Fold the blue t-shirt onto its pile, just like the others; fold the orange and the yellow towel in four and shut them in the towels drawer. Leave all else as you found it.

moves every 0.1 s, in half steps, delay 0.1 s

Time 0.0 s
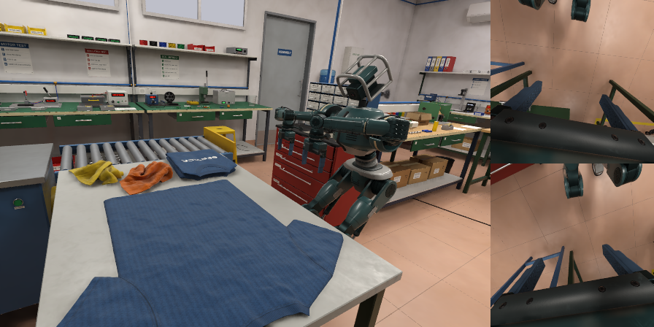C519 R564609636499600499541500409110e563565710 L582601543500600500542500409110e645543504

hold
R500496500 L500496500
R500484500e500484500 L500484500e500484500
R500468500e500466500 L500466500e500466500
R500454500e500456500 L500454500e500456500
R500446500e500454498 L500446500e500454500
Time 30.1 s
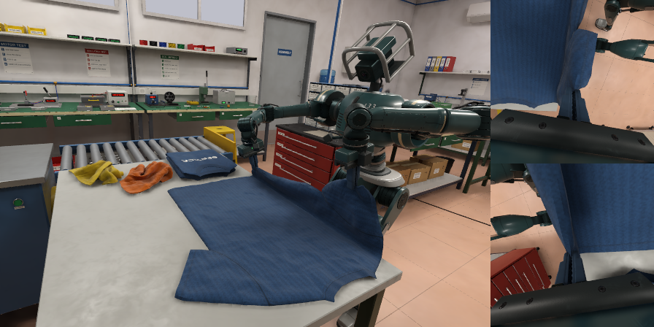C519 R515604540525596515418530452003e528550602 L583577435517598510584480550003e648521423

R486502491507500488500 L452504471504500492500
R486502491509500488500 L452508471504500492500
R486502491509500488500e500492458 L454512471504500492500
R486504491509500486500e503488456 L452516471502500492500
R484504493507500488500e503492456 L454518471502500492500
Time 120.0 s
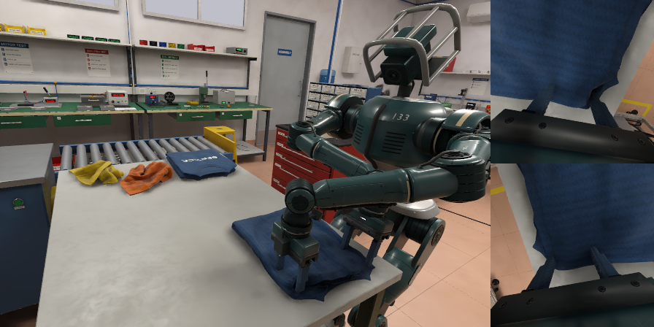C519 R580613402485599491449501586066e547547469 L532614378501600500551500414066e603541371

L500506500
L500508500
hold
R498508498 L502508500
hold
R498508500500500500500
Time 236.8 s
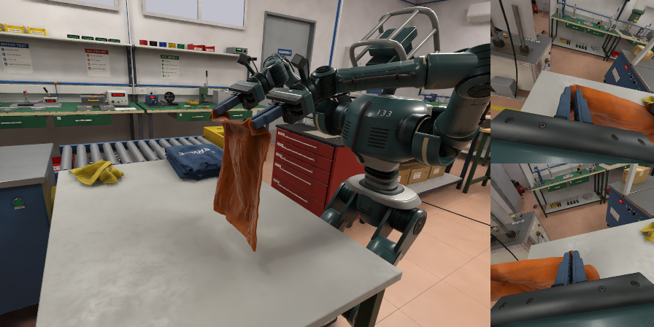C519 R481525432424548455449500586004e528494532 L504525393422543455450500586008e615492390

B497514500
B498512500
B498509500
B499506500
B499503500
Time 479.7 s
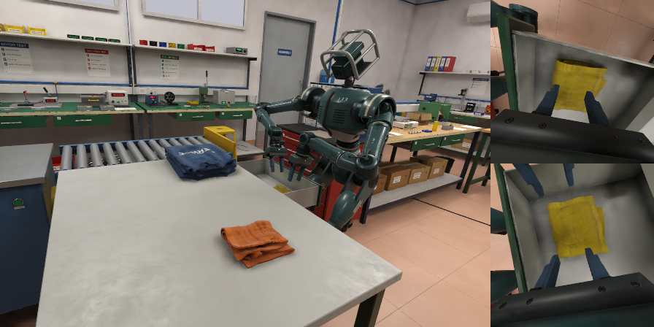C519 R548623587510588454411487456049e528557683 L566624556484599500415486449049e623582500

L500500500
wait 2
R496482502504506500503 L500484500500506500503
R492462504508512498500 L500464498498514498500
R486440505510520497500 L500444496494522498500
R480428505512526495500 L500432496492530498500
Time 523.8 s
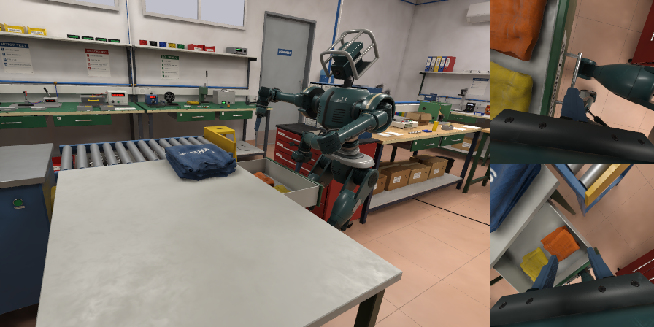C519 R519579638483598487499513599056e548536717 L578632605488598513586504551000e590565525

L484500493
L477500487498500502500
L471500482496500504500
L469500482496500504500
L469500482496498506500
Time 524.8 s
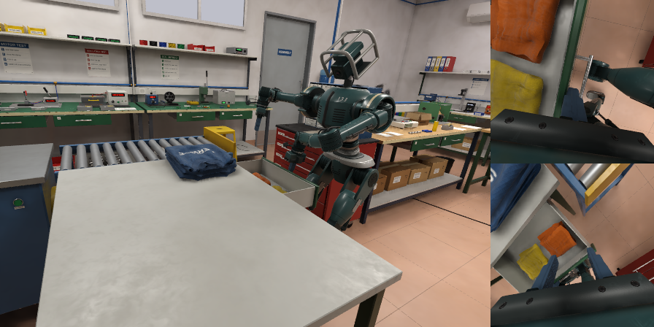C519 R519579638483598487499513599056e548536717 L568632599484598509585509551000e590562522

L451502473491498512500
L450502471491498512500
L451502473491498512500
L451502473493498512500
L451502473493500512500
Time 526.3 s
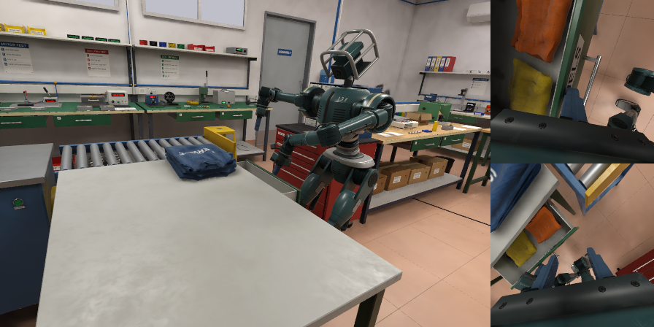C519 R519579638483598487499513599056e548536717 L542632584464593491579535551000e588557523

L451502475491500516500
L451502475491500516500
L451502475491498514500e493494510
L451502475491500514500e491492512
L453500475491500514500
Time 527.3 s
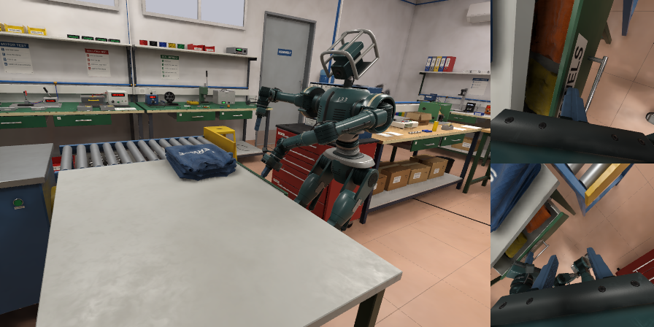C519 R519579638483598487499513599056e548536717 L525633574450584477570554546000e586556527

L459500482493502512500
L465500486495502510500
L474500491
hold
hold
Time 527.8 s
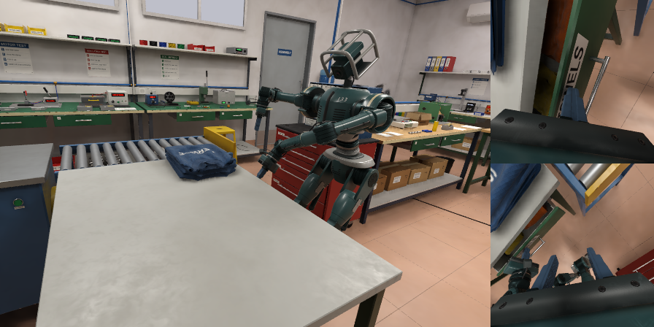C519 R519579638483598487499513599056e548536717 L520633571446580474567560544000e585556528

hold
L482500495
L480500495
L476498493
L474498493
L473498490
L473498490
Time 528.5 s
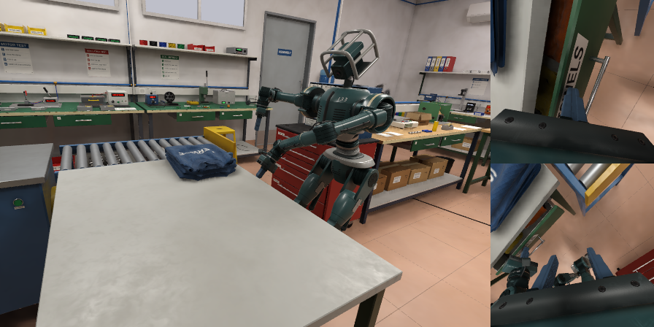C519 R519579638483598487499513599056e548536717 L519633570446580474567560544000e585556528

L472498492
L474498493498502506500
L474498493
L472498492
L472496492
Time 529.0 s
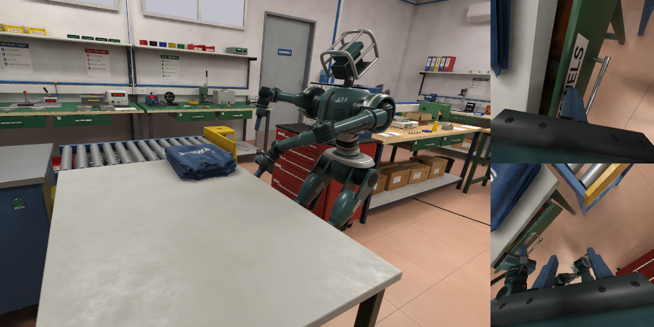C519 R519579638483598487499513599056e548536717 L515633568446579473566560544000e585556529

L474496493
L472496494
L472496494
L472496494
L474496495500504506500
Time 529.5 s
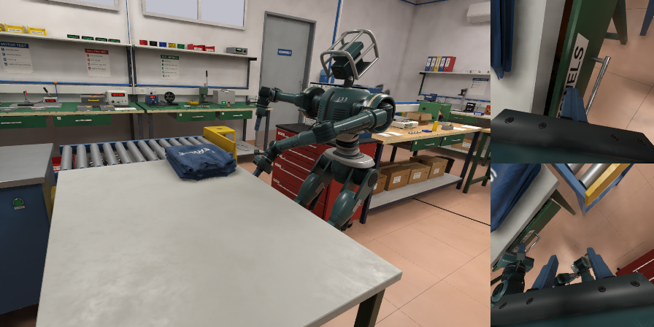C519 R519579638483598487499513599056e548536717 L513633566446580473566560544000e585556529

L472496494
L472496494
L472496494
L474496497
L474496497
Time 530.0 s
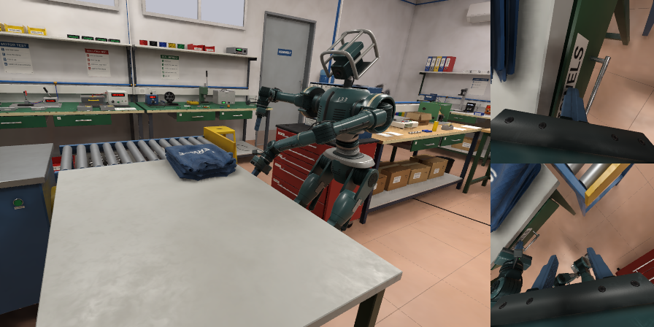C519 R519579638483598487499513599056e548536717 L510633565446579473566561544000e585556530

L472496496500504506500
L472496496
L468494494
L498502500500500500500
hold
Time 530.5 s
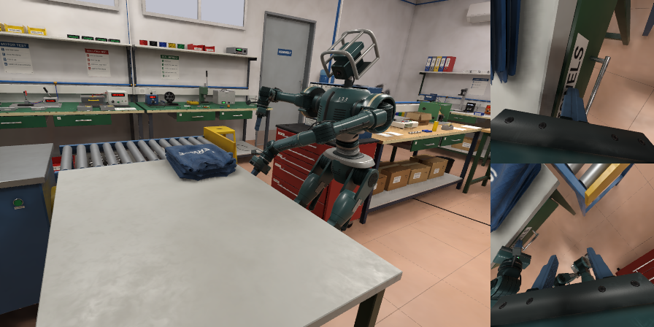C519 R519579638483598487499513599056e548536717 L509633564446580473567560544000e585557530

hold
hold
hold
hold
L510494507
L523486513
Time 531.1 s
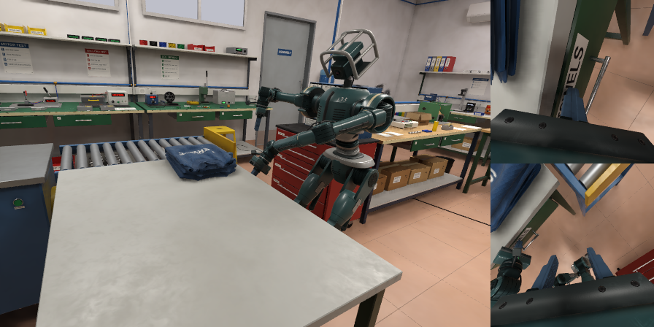C519 R519579638483598487499513599056e548536717 L509633564446580473566560544000e585557530

L541476520502502500500
L551468519504502498510
L553464517504500498506
L549462513506498496506
L548458507508494494500
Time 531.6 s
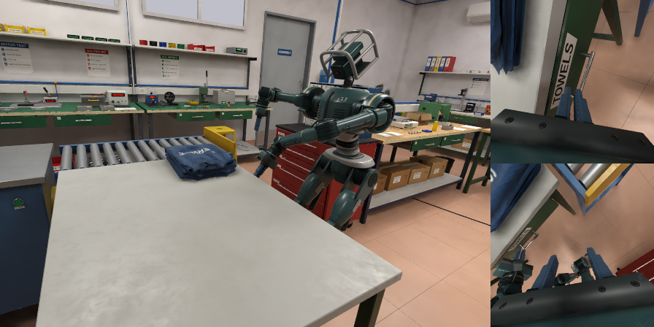C519 R519579638483598487499513599056e548536717 L520626568446580475567559545004e586552524

L546456499510490495514
L546454493512488493500
L549454487512490493508
L549452481512490493500
L549452479512488493507
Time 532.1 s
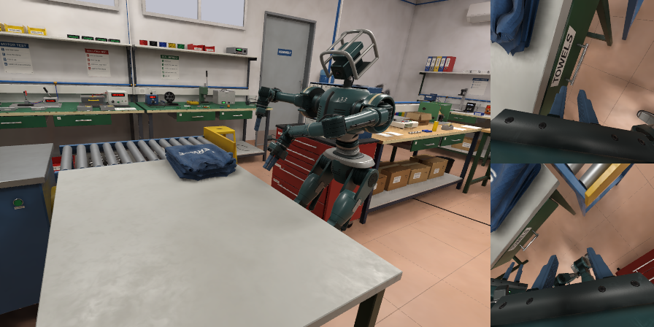C519 R519579638483598487499513599056e548536717 L532614568452585479566551556026e590546515

L549452477512488493500e530470458
L550454475512488493507e535468456
L548454475512488493500
L546456475512488493506
L546458475510486493500
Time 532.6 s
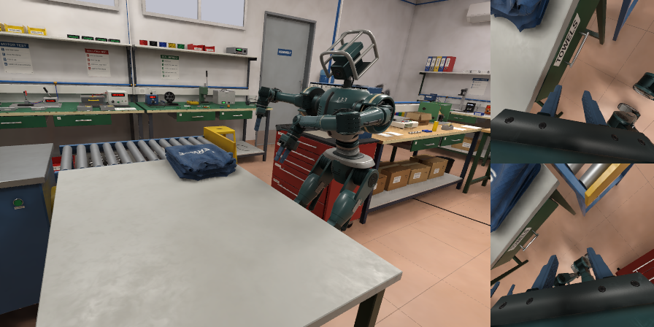C519 R519579638483598487499513599056e548536717 L545602562458590484562541567040e599539503

L546458473510484493506
L548458473512484493500
L548460471513484491506
L546462469511484491500
L544464468510484493503
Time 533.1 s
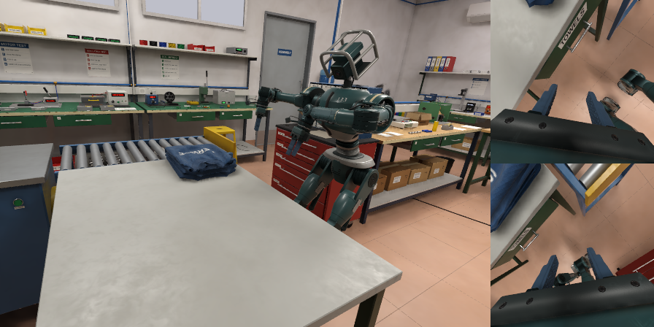C519 R519579638483598487499513599056e548536717 L559589554467594490554527580058e611534493

L538470472508486494500
L527478480506490494500
L513490489
L502498496502498498500
L500500500
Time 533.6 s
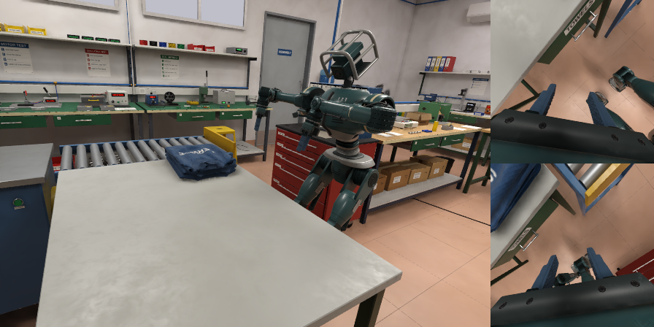C519 R519579638483598487499513599056e548536717 L567582548473596494546519587061e621532488

hold
hold
hold
hold
hold
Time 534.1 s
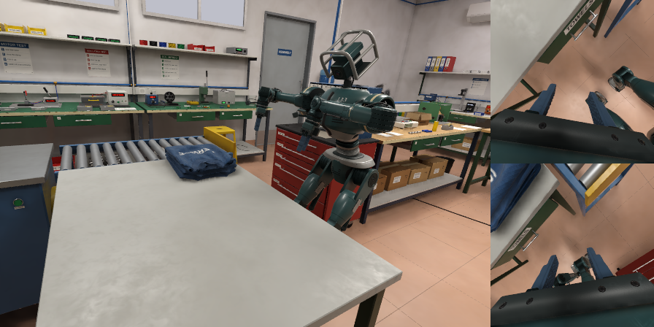C519 R519579638483598487499513599056e548536717 L567582548473596494546518587061e621532488

hold
hold
hold
hold
hold
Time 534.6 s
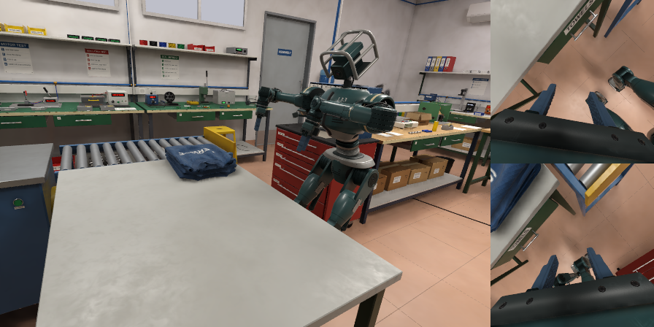C519 R519579638483598487499513599056e548536717 L567582548473596494546518587061e621532488

done
